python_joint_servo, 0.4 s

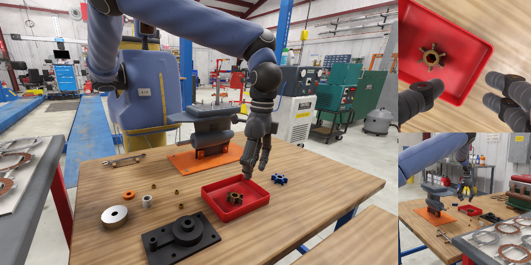R joints 119 2 -126 77 -63 36 50, 871 82 98, -1 0 -100, -40 92 0, 50, tips 0 -37 177, 15 35 178, -15 35 178. Torso joints 443. Camera 1212 -310 384, -81 48 -33, 50 87 2
arm.servo_j([2.073, 0.037, -2.192, 1.340, -1.102, 0.621, 0.879])
arm.gripper.move(0.050)
arm.move_thumb(0.000, -0.037, 0.177)
arm.move_index(0.015, 0.035, 0.178)
arm.move_middle(-0.015, 0.035, 0.178)
torso.move(0.443)

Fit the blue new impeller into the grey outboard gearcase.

arm.servo_j([2.052, -0.139, -2.201, 1.177, -1.098, 0.700, 0.737])
arm.move_index(0.015, 0.036, 0.178)
torso.move(0.442)
